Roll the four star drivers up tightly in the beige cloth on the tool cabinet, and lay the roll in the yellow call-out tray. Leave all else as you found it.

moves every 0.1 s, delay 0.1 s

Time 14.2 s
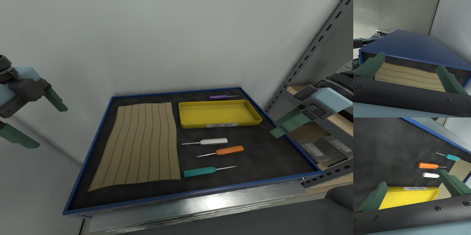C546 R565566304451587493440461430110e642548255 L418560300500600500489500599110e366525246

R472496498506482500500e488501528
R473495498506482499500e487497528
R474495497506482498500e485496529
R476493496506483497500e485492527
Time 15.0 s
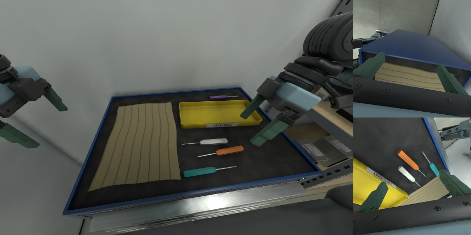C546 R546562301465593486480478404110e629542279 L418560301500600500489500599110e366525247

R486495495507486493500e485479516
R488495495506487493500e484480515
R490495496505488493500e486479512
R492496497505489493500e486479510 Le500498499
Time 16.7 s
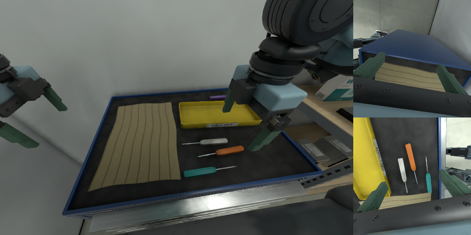C546 R537557297500600500519500402110e613517289 L418560300500600500489500599110e366524246

R502520504501500499460
R502532504501500500460e505512501
R501538502500500500460
R499534498500500500470
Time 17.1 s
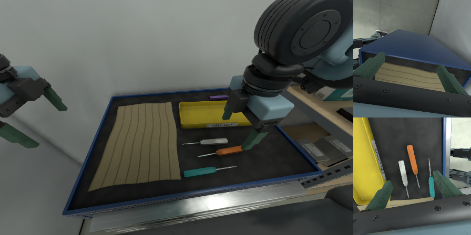C546 R538567299500600500519500402073e614523290 L418560301500600500489500599110e366524246

R497526494
R498514494
hold
hold
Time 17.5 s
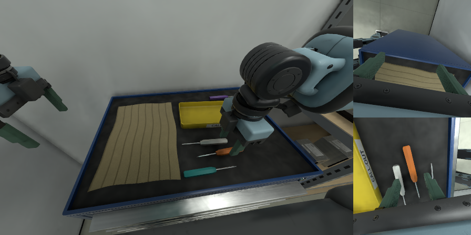C546 R537576297500600500519500402050e614526291 L418560300500600500489500599110e366525246

hold
R501500501500500500483
R503502501
R504504500
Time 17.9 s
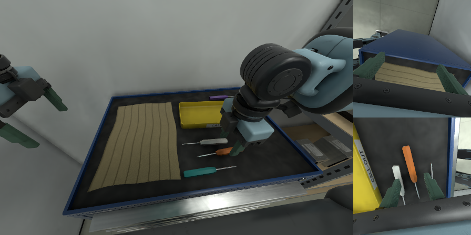C546 R538577297500600500519500402035e615526290 L418560301500600500489500599110e367525246

R504505500
R504504501
R503504501
R503505500
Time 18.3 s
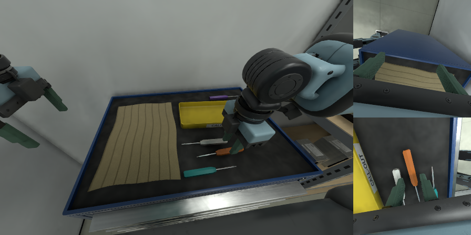C546 R540579298500600500519500402033e616528290 L418560301500600500489500599110e366525246

R503505500
R503505500
R502505500
R501506500
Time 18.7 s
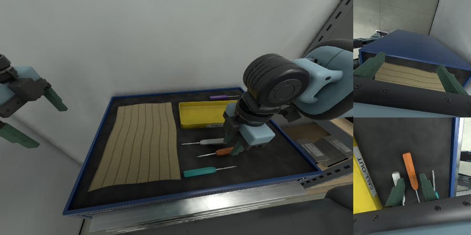C546 R541581298500600500519500402033e617529289 L418560301500600500489500599110e366525246

R500506500
R500506500
R500505500
R500505500
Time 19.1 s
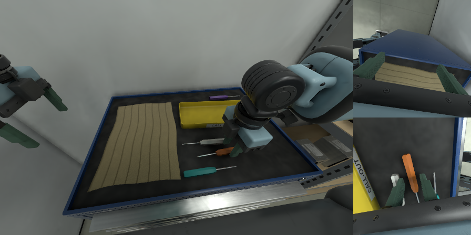C546 R541583298500600500519500402033e617530289 L418560300500600500489500599110e366525246

R500506500
R500506500
R500505500
R500505500
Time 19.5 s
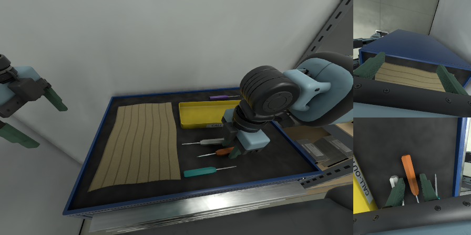C546 R541586298500600500519500402033e617532289 L418560300500600500489500599110e366525246

R500506500
R500506500
R500506500
R500506500e500499500
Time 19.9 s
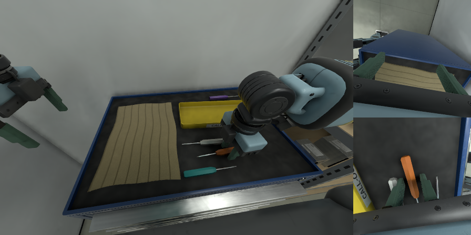C546 R541588298500600500519500402033e617533290 L418560300500600500489500599110e366525246

R500505500
R500500500
hold
hold
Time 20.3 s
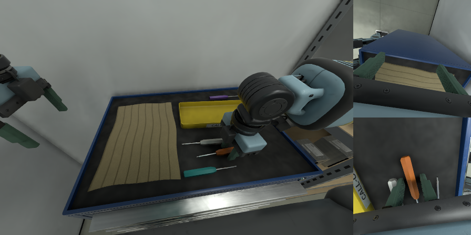C546 R541588298500600500519500402033e618532289 L418560300500600500489500599110e366524246

hold
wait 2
R500499500
R500498500500499500467
R500498500
